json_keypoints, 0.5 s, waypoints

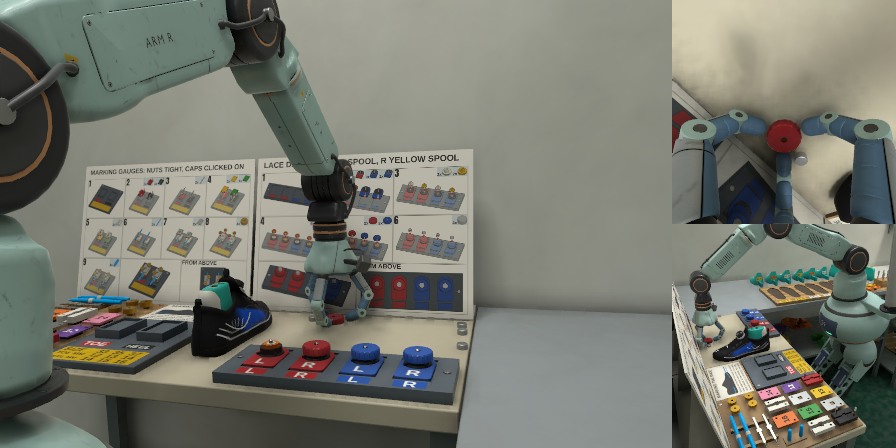R 603 -46 0, 0 0 -100, -43 90 0, 43, tips 0 -30 133, 25 15 133, -26 15 133. Base. Camera -264 -337 265, 95 31 -10, 30 -95 -4
{"arm": {"points": [603.2, -45.1, 120.1, 616.8, -73.9, 0.2, 589.9, -17.1, 0.0], "thumb": [0.0, -29.6, 132.8], "index": [25.2, 14.6, 132.8], "middle": [-25.5, 14.7, 132.6]}, "base": [0.0, 0.0, 0.000]}

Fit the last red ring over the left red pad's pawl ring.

{"arm": {"points": [603.3, -45.1, 120.2, 611.9, -63.5, 0.3, 595.0, -27.6, 0.2], "thumb": [0.0, -23.7, 131.2], "index": [17.5, 10.2, 130.6], "middle": [-18.6, 10.7, 130.5]}, "base": [-0.2, -0.1, 0.000]}
